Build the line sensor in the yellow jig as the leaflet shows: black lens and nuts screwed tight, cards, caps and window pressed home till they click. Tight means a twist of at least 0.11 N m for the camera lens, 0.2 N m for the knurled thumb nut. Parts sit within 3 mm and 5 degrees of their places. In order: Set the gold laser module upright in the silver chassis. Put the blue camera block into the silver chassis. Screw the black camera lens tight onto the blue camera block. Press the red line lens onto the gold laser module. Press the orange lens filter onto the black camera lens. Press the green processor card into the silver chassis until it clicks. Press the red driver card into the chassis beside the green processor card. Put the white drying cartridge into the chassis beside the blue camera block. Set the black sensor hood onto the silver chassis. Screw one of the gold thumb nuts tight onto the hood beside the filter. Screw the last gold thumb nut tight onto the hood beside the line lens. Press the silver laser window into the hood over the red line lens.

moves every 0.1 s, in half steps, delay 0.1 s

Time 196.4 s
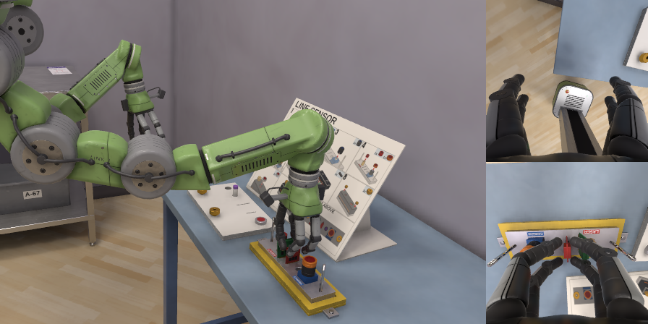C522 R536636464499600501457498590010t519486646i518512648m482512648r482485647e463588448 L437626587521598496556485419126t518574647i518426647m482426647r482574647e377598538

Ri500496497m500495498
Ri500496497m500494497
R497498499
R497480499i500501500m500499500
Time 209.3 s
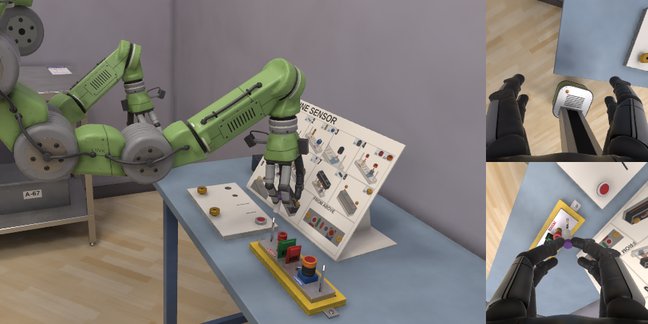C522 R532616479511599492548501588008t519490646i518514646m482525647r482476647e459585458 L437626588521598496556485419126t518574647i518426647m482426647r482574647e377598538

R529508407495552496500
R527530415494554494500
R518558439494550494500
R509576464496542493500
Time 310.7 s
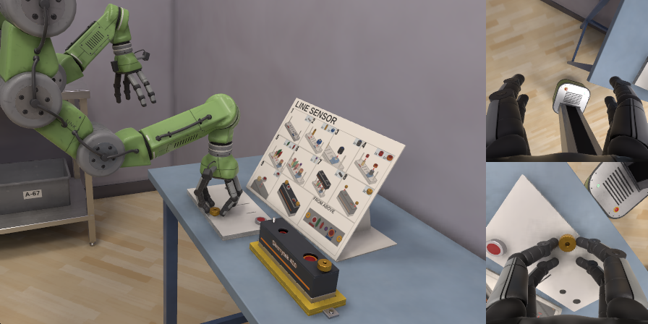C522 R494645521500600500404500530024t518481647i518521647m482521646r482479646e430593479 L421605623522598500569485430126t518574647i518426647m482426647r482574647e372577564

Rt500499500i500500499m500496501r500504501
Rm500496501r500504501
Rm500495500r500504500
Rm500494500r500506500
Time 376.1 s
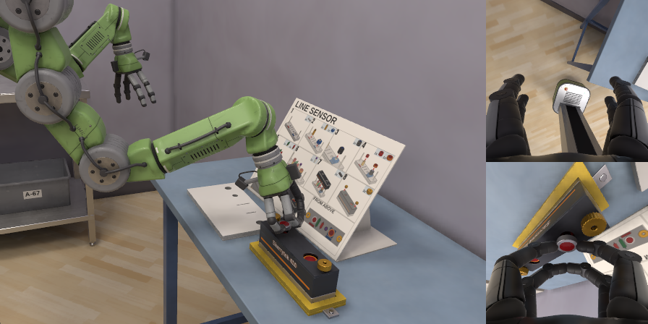C522 R536629473541590487531500595024t519481631i518520631m482505630r482494630e438597470 L421605623521598500569485430126t518574647i518426647m482426647r482574647e372578564

R497512499
R497508499
R497504499
Rt500506497i500490496m500493496r500507496
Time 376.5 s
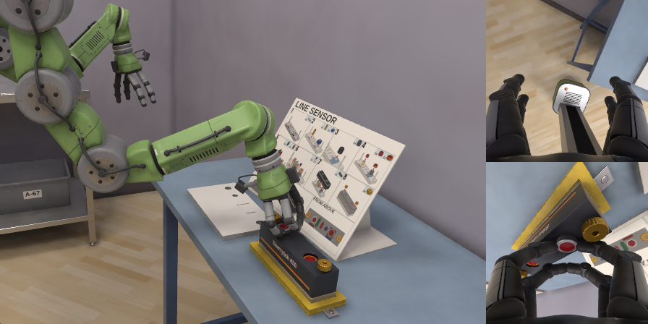C522 R536631473541590487531500595024t519481631i518520631m482505630r482494630e437597470 L421605623522598500569485430126t518574647i518426647m482426647r482574647e372578564

Rt500507496i500488495m500491495r500509495
Rt500508496i500487494m500490494r500510494
Rt500509495i500485493m500489492r500512493
Rt500510495i500484492m500487492r500513492
Rt500511495m500487491
Rt500512493i500481490m500484489r500516489
R497506499t500515492i501477487m500481486r500519486
R497510499t500516491i501476486m500480485r500520485
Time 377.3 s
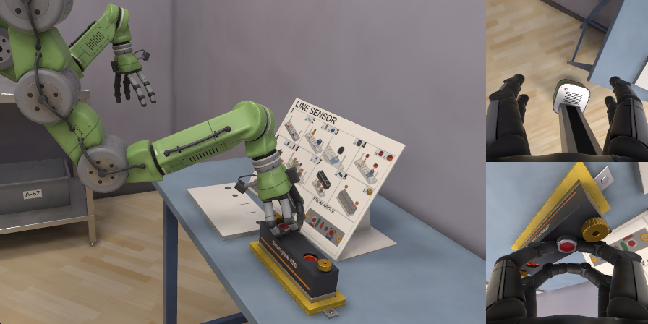C522 R536631473541590487531500595024t519481631i518520631m482505630r482494629e437597470 L421605623522598500569485430126t518574647i518426647m482426647r482574647e372578564

R497514499
R497516499i501476486
R497520499
R497522499
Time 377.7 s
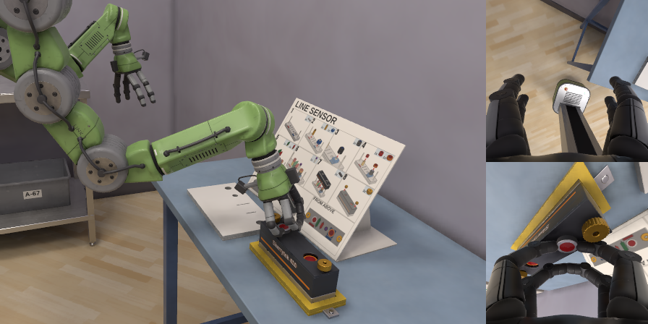C522 R536632473542590487531500595024t519481630i518521630m482505630r482494629e437597470 L421605623522598500569485430126t518574647i518426647m482426647r482574647e372578564

R497522499
R496520500
R496512500
R496502500
R496496500
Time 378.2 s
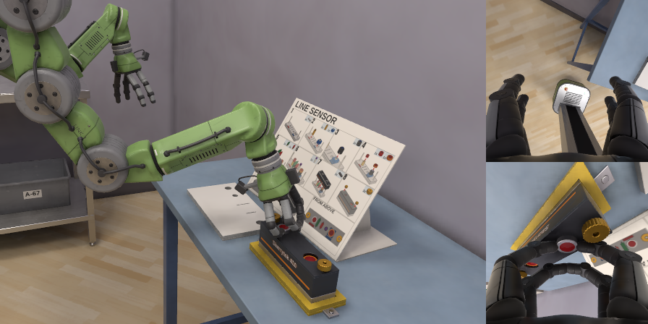C522 R536632473541590487531500595024t519481630i518521630m482505630r482494629e438597470 L421605623522598500569485430126t518574647i518426647m482426647r482574647e372578564

R496490500
hold
R497490499
hold
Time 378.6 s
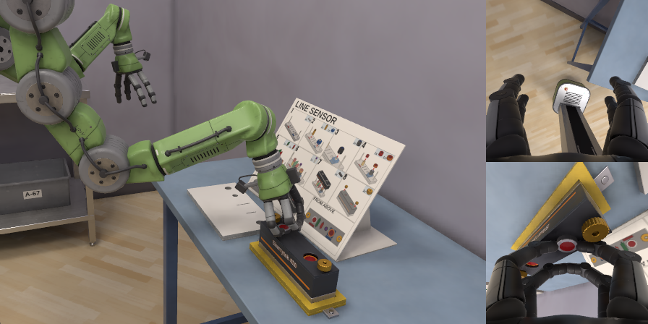C522 R536632473541590487531500595023t519481631i518520631m482505630r482494629e437597470 L422605623521598500569485430126t518574647i518426647m482426647r482574647e372578564

hold
hold
R497498499
R497504499
R497506499
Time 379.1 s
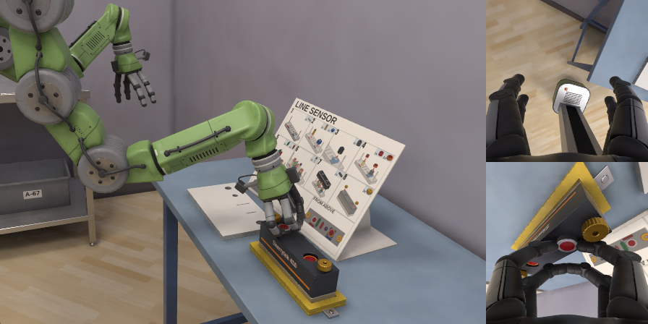C522 R536631473541590486531500595023t520482631i518521631m482505630r482494629e437597470 L421605623521598500569485430126t518574647i518426647m482426647r482574647e372578564

Rt499514491i500478487m500482487r500517488
Rt499515490i500477486m500481486r500518487
Rt499516490i500476485m500481485r500519486
R497506499
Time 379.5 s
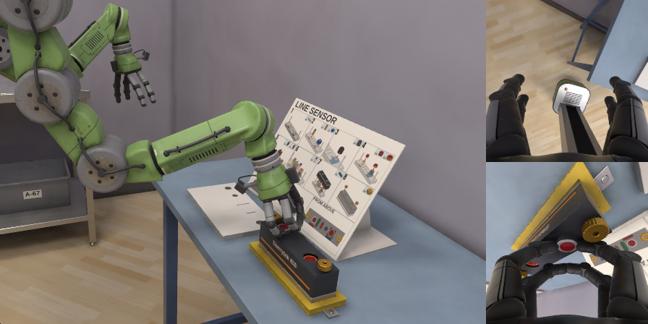C522 R536631473541590487531500595023t519482631i518521631m482505630r482494629e437597470 L421605623522598500569485430126t518574647i518426647m482426647r482574647e372578564

Ri500476486
hold
hold
Rt500508495i500487494m500489493r500511493
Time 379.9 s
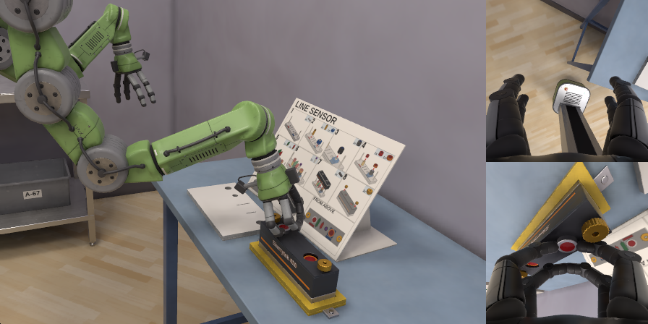C522 R536632473541590487531500595024t518481631i518520631m482505630r482494630e437597470 L421605623522598500569485430126t518574647i518426647m482426647r482574647e372578564

Rt501500500i500499500m500499500r500501500
Rt500499500i500501500m500501500r500499500
Rt500498500i500502500m500501500r500499500
Rt500498500i500502500m500501499r500499499
Rt500497500i500503500m500502499r500498499
Rt500492500i500509500m500512500r500488500
Rt500487501i500515503m500520501r500481501
Rt500488501i500515504
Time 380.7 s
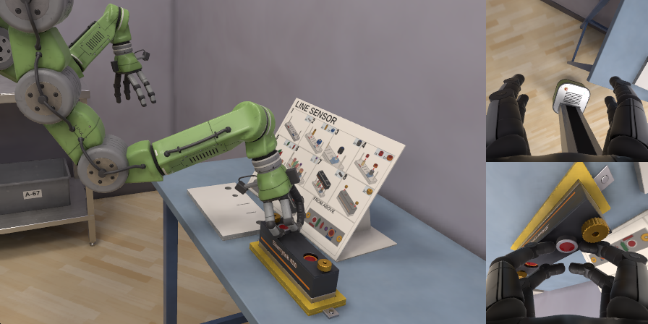C522 R536632473541590487531500595036t519475630i518526630m482513630r482486630e437597470 L421605623522598500569485430126t518574647i518426647m482426647r482574647e372578564

Rt500491501i500513503
R496498500t500496501i500501500
R496484500t500505500i500495500
R497478499t500507500i500493499
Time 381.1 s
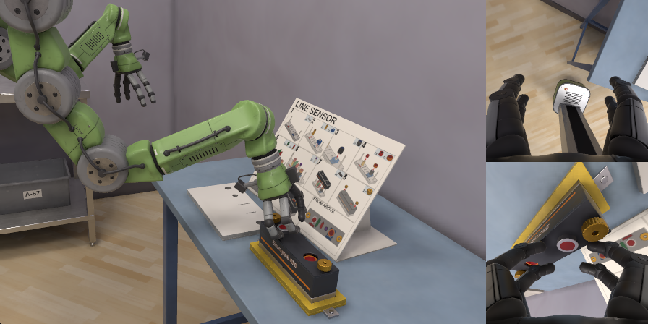C522 R536631473541590487531500595055t519464631i518535632m482527631r482473631e437597470 L421605623522598500569485430126t518574647i518426647m482426647r482574647e372578564

Rt500507499i500495499
Ri500497499
R497498499
hold
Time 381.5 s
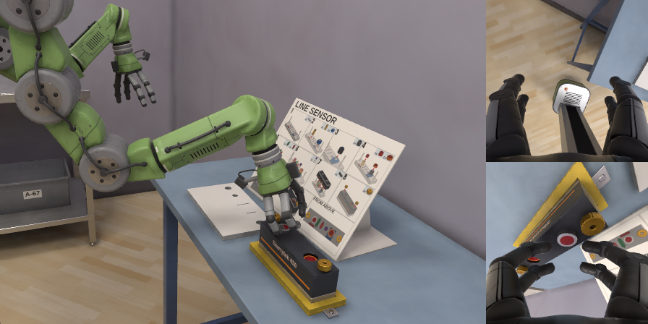C522 R536628473541590487531500595041t519472630i518528631m482527631r482473631e438596470 L421605623521598500569485430126t518574647i518426647m482426647r482574647e372578564

hold
hold
R496470498t500495502i500506502m500506502r500494502
R489440497t500491507i500511509m500512509r500489509
R468420497t500486515i500514515m500515515r500485515
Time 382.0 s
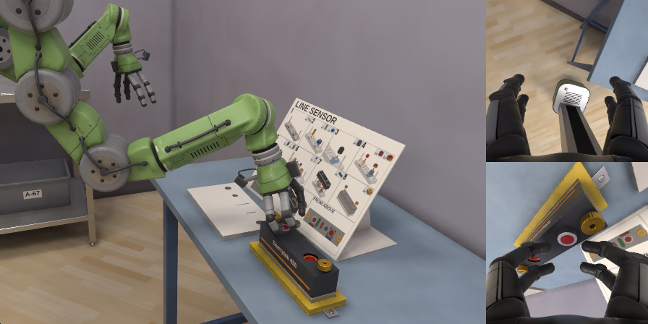C522 R536626473541590487531500595042t519471631i518529631m482528631r482472631e438596470 L421605623521598500569485430126t518574647i518426647m482426647r482574647e372578564

R450416497t500483513i500516512m500517512r500483512
R445430497t500483507i500515506m500516506r500484506
R451454499t500483502i500517502m500517502r500483502
R469478499t500483500i500518501m500518500r500482501
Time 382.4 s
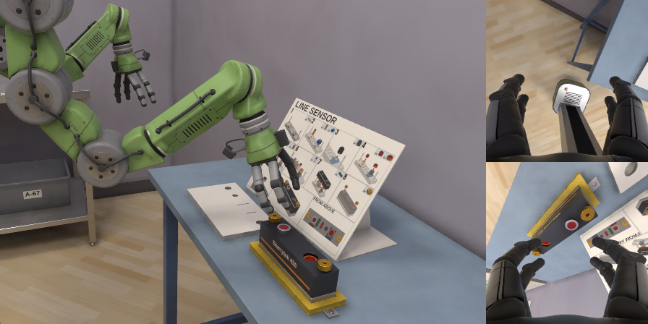C522 R527610473542590487531499595082t519451647i518549646m482549646r482451646e436594470 L421605623521598500569485430126t518574647i518426647m482426647r482574647e372578564

Rt500482500i500519500m500518500r500481500
R497500499i500514500m500513500r500486500
R499500498m500507500
Rt500496499
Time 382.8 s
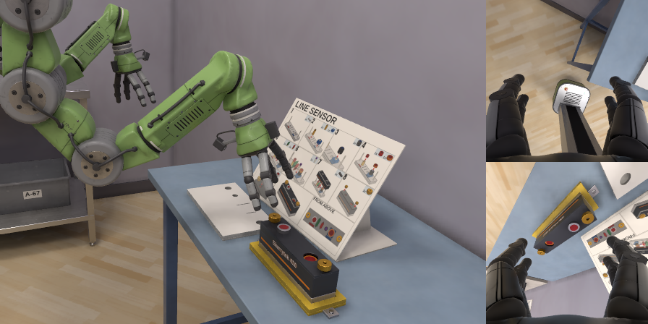C522 R524607473541590487531500595126t519429647i518572647m482572647r482428647e435594470 L421605623521598500569485430126t518574647i518426647m482426647r482574647e372578564

Rt500498500
hold
hold
hold
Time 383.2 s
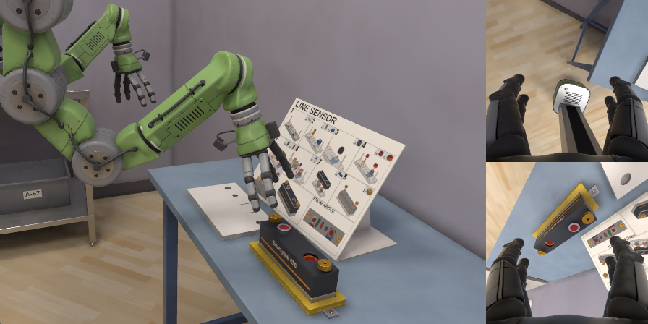C522 R523607472541590487531500595126t519425647i518574647m482574647r482426647e435594470 L421605623522598500569485430126t518574647i518426647m482426647r482574647e372578564

hold
hold
hold
hold
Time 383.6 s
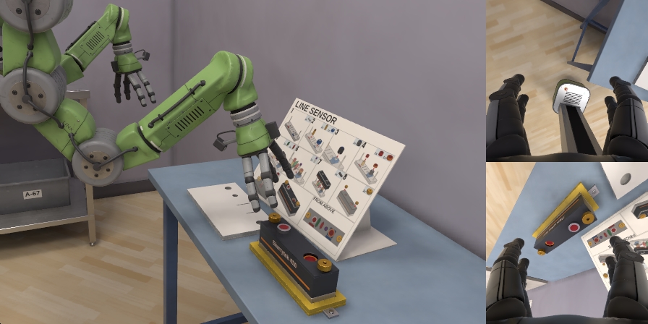C522 R524607472541590487531500595126t519426647i518574647m482574647r482426647e435594470 L421605623521598500569485430126t518574647i518426647m482426647r482574647e372578564

hold
hold
hold
hold
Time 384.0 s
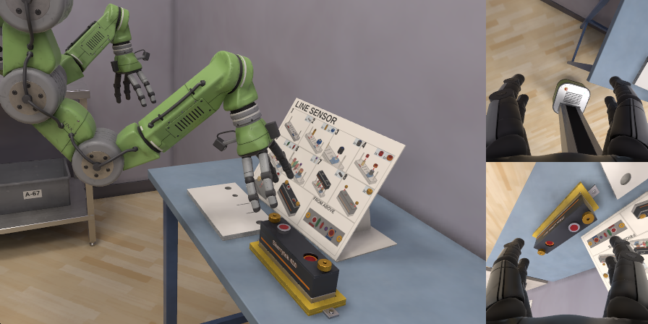C522 R524607472541590487531500595126t519426647i518574647m482574647r482426647e435594470 L421605623522598500569485430126t518574647i518426647m482426647r482574647e372578564

done
